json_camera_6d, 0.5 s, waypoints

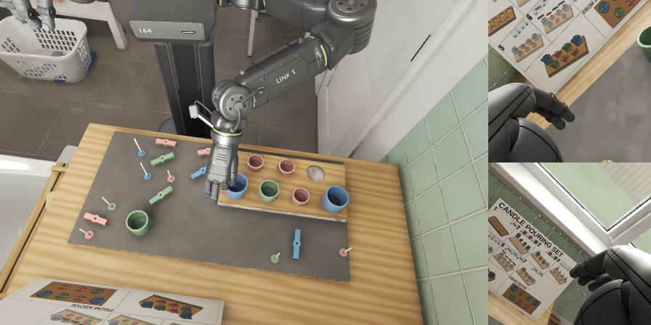R -204 -190 326, -11 57 82, -20 79 -58, 81, tips 13 -10 103, 18 89 104, 3 90 105, -11 90 102, -24 88 86. L -64 44 647, -6 47 88, 18 -86 48, 65, tips 12 0 105, 19 -78 106, 5 -78 105, -9 -34 56, -18 -33 50. Base. Camera 713, 6 -48 -87
{"right": {"position": [-0.204, -0.190, 0.326], "rotation": [0.974, 0.227, -0.023, -0.198, 0.791, -0.579], "gripper": 0.081, "thumb": [0.013, -0.010, 0.103], "index": [0.018, 0.089, 0.104], "middle": [0.003, 0.090, 0.105], "ring": [-0.011, 0.090, 0.102], "little": [-0.024, 0.088, 0.086]}, "left": {"position": [-0.064, 0.044, 0.647], "rotation": [-0.981, -0.190, 0.036, 0.184, -0.860, 0.477], "gripper": 0.065, "thumb": [0.012, 0.000, 0.105], "index": [0.019, -0.078, 0.106], "middle": [0.005, -0.078, 0.105], "ring": [-0.009, -0.034, 0.056], "little": [-0.018, -0.033, 0.050]}, "base": [0.000, 0.000, 0.000]}

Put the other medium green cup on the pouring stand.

{"right": {"position": [-0.204, -0.190, 0.326], "rotation": [0.974, 0.227, -0.023, -0.198, 0.791, -0.578], "gripper": 0.081, "thumb": [0.013, -0.010, 0.103], "index": [0.018, 0.089, 0.104], "middle": [0.003, 0.089, 0.105], "ring": [-0.011, 0.090, 0.102], "little": [-0.024, 0.088, 0.086]}, "left": {"position": [-0.194, 0.090, 0.616], "rotation": [-0.974, -0.220, 0.052, 0.217, -0.850, 0.481], "gripper": 0.065, "thumb": [0.012, 0.000, 0.105], "index": [0.019, -0.079, 0.106], "middle": [0.005, -0.078, 0.105], "ring": [-0.009, -0.034, 0.056], "little": [-0.018, -0.033, 0.049]}, "base": [0.000, 0.000, 0.000]}
